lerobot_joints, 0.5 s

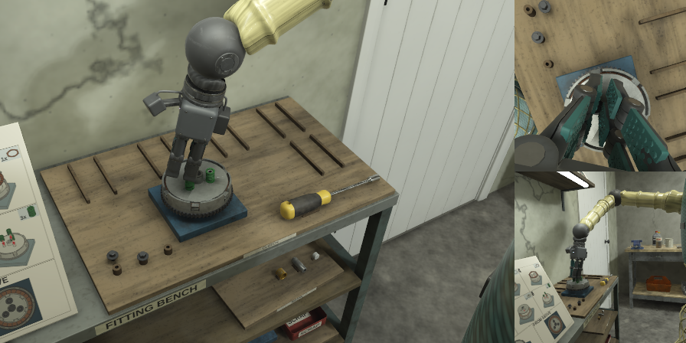R joints 106 27 56 107 90 49 -152, 721 4 126, 14 17 -97, 76 -65 0, 9. Torso joints 741. Base. Camera 105 406 747, 56 -52 -65, -64 -77 6
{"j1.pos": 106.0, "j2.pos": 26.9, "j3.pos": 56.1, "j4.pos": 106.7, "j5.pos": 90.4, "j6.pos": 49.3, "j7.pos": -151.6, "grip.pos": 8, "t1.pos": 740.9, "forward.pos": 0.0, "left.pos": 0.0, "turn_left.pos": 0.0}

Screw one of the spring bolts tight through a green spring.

{"j1.pos": 107.2, "j2.pos": 25.2, "j3.pos": 54.6, "j4.pos": 107.5, "j5.pos": 86.3, "j6.pos": 50.7, "j7.pos": -127.5, "grip.pos": 0, "t1.pos": 739.4, "forward.pos": -0.1, "left.pos": 0.0, "turn_left.pos": 0.0}
